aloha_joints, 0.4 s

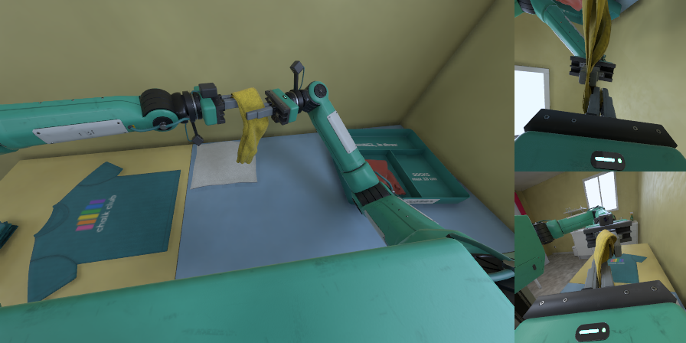R joints 43 24 -26 100 124 -76 127, 539 -46 313, -29 96 1, 96 29 0, 5. L joints 100 42 -101 117 -99 -2 -167, 563 -38 342, 28 -95 -10, 96 28 0, 4. Torso joints 562. Base. Head -8 52. Camera 130 -10 586, 61 -8 -79, -14 -99 0
[1.741, 0.742, -1.766, 2.036, -1.731, -0.027, -2.910, 0.03, 0.755, 0.427, -0.449, 1.740, 2.173, -1.320, 2.219, 0.04, 0.562, 0.000, 0.000, 0.000, -0.138, 0.907]

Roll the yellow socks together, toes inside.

[1.741, 0.742, -1.766, 2.036, -1.732, -0.027, -2.911, 0.00, 0.755, 0.428, -0.448, 1.740, 2.173, -1.320, 2.219, 0.00, 0.562, 0.000, 0.000, 0.000, -0.139, 0.907]
